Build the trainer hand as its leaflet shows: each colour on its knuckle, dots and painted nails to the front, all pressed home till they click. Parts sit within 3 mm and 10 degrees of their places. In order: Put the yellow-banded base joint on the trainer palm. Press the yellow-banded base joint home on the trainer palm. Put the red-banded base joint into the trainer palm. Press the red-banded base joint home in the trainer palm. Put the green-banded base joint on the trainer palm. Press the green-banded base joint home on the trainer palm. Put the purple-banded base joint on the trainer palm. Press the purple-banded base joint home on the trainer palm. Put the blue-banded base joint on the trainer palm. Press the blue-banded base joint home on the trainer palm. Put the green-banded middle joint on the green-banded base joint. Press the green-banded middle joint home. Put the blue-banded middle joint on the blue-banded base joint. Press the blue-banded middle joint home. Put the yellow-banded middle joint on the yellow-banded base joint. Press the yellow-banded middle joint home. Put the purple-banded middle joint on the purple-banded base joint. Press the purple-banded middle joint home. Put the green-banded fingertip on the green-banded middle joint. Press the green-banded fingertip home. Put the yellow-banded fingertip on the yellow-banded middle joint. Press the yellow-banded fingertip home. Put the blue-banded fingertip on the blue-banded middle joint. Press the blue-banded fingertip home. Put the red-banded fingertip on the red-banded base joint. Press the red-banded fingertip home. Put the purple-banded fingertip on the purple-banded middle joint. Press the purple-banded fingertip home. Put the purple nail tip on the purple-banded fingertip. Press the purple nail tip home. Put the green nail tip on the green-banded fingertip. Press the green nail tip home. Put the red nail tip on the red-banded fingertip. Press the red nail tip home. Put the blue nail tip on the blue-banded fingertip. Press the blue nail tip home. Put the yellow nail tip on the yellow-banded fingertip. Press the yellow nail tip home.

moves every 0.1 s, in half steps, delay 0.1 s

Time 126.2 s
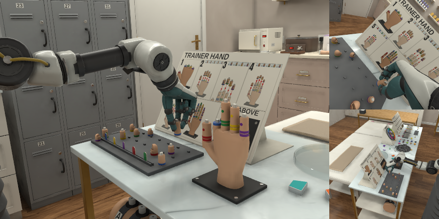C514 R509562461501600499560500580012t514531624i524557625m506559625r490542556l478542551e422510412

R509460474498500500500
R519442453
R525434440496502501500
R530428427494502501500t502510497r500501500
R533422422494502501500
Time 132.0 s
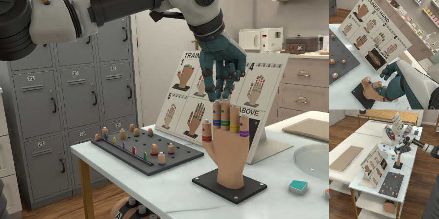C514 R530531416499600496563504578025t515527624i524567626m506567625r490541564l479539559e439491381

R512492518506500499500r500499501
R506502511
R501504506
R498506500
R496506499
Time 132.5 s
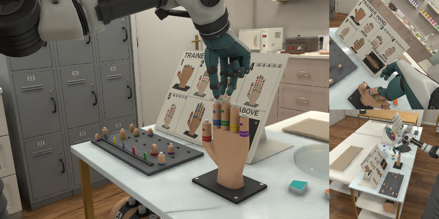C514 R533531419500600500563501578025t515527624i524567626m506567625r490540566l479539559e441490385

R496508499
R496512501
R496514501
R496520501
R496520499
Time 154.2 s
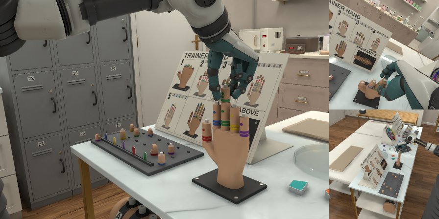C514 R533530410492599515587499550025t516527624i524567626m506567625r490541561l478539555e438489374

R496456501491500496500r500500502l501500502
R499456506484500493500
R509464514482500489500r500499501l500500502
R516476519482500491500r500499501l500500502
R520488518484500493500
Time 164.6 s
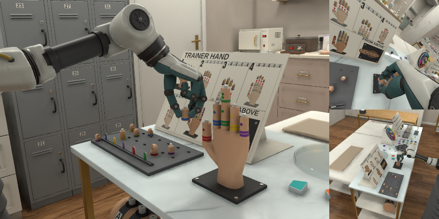C514 R514542425502600500597498524010t515533624i524558625m506559625r490543556l478542551e419509383

R542442473502440500500
R542442473500440500500
R536450476500448498500
R531458480502458498500
R524470485502472500500
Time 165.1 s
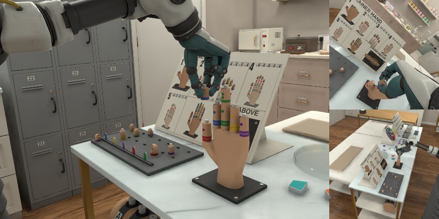C514 R524529418502600501574498567010t515534624i524558626m506559625r490543556l478542551e432493372

R518478488502484500500
R511488494
R505496497
hold
hold
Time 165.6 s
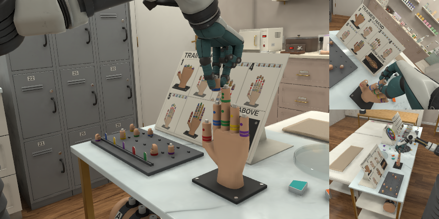C514 R529525415503600502564496577010t515534624i524558626m506559625r490543556l478542551e437489373

hold
hold
R496496501
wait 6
R498502500500498498500
R498508500
R496512501501496496500
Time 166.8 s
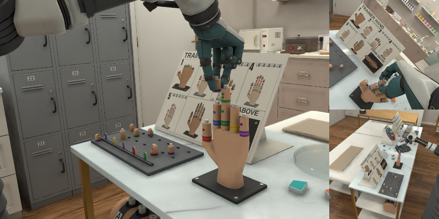C514 R529526415503600502563496577010t515534624i524558626m506559625r490543556l478542551e437489373

R496512501
R498512498
R498510500
R498508500
R496506501
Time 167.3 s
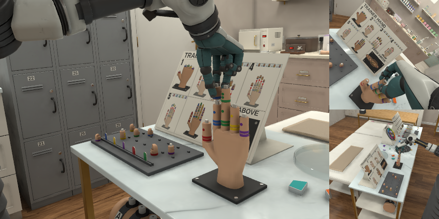C514 R529530415505600503562495578010t515534624i524558626m506559625r490543556l478542551e436490373

R496504501
R496504501
R498502500
R498504500
hold
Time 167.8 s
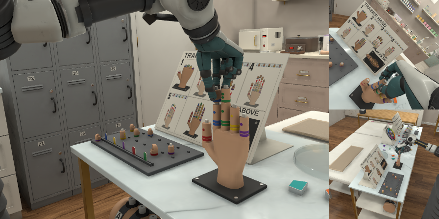C514 R529531415505600503562495578010t515534624i524558626m506559625r490543556l478542551e436490374

hold
hold
hold
hold
Rt502513496i498492497
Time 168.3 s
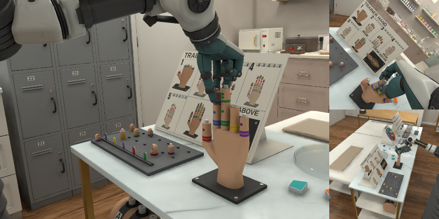C514 R529532415505600503562495578010t514534624i524558626m506559625r490543556l478542551e436491374

R494496501
hold
hold
hold
Rt501507499i500496499m500496499
Rt500501500i500500501m500499500
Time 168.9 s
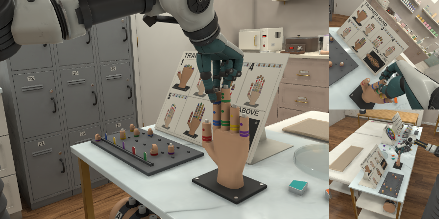C514 R529532415505600503562495578010t514534624i523558626m506559625r490543556l478542551e436491374

Rt500498500i500502500m500502500
R496496501t500496499i500504499m500504499
Rt500494499i500509499m500506499r500499502l500499501
Rt501496500m500506499r501497503l501498505
Ri500504500m500503500r500498506l500499503
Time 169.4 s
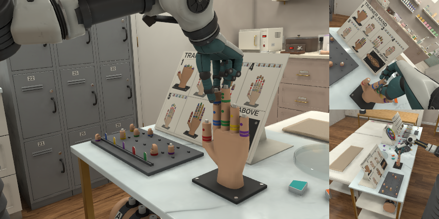C514 R529532415505600503562495578018t514530624i524562625m506564625r490543556l478542551e436491374

Rr500499504l501498505
R498490500m500499501l501499504
R496478501r500500502
R498466500r500500502
R498458500498498502500r500500502l500500502
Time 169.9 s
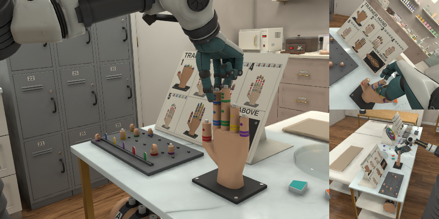C514 R529531415505600503562495578024t515527624i524567625m506567625r490540562l479539558e436490373

R503460505497500505500r500500502
R511468516495500505500r500500502
R515482524495500505500r500500502
R517490521497500505500
R511498514
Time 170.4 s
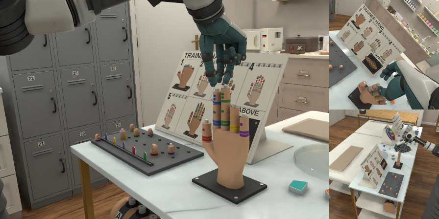C514 R531523417502600501562499578024t515527624i524567625m506566626r490540565l478539560e440488379

R504502507
R496504501
R496506501
R496508501
R496512503
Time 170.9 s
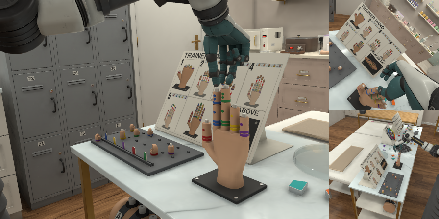C514 R532525419500600500562500578024t515527624i524567625m506566626r490540566l479539560e442488383

R496512501
R496516501
R496520499
R498518498
R498518498t501499501
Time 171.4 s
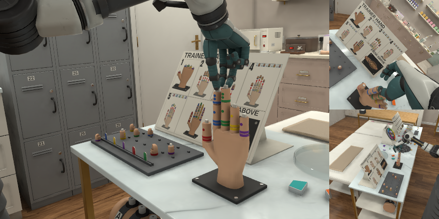C514 R532526419501600500562500578023t515528624i524567625m506566626r490540566l479539560e441489384

R498516500500500502500
Rt500498502
hold
hold
R498510500t500499501m500499500
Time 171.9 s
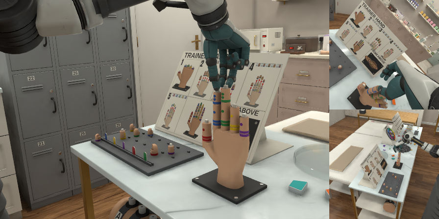C514 R532526419501600500562500578022t515529624i524567625m506566626r490540566l479539560e442489384

R498502500t500498500i500499500
R498490502
R493480506500498500500
R480474520500492500500t499498500
R461476539500484500500t499500500
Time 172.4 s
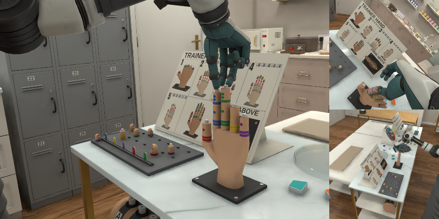C514 R532525419500600500562501578023t515527625i524566625m506565625r490540566l479539560e442489383

R442484557500474500500t500501500
R430492569500466500500
R427504574502460500500
R429514573502460500500
R431526571500460500500
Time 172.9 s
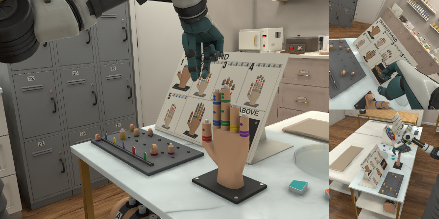C514 R519523432500600500543500590023t515528624i524566625m506565625r490540566l479539560e438493384

R431532571500460502500
R432538569500460502500
R434540568500460500500
R434544568500458500500
R434546566500460500500
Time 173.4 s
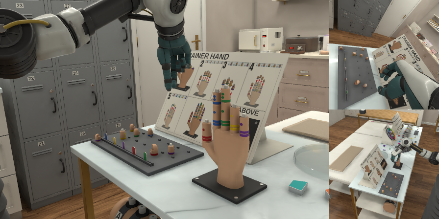C514 R503532449500600500510500599022t515528624i524566625m506565625r490540566l479539560e433501394

R435548564500460500500
R435550564500460500500
R437550564500460500500
R437550564500460500500
R437550564500460500500
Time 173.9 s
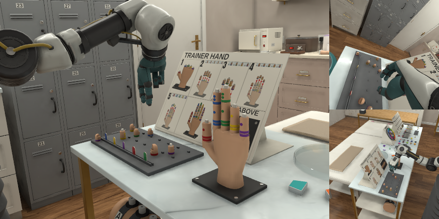C514 R488544465500600500476500597022t515528624i524566625m506565625r490540566l479539560e426508409

R437550564500460500500
R437552564500460500500
R439550561500462500500
R446546554500466500500
R456540544500472500500
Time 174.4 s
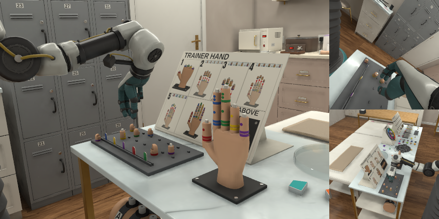C514 R474558481500600500445500583022t515528624i524566625m506565625r490540566l479539560e420509427

R469532531500480500500
R480522520500490500500
R487514509
R493506504
hold
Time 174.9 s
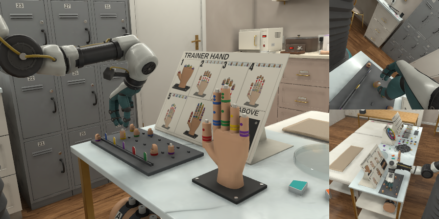C514 R467566488500600500433500574022t515528624i524566625m506565625r490540566l479539560e417507435

hold
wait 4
R498498500
R500498500
hold
hold
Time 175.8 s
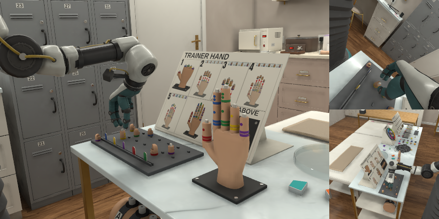C514 R467566488500600500433500575022t515528624i524566625m506565625r490540566l479539560e417507435

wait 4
R498510500500494500500
R498522500500488500500
R496532501500488498500
R496530501500492498500
R498522500
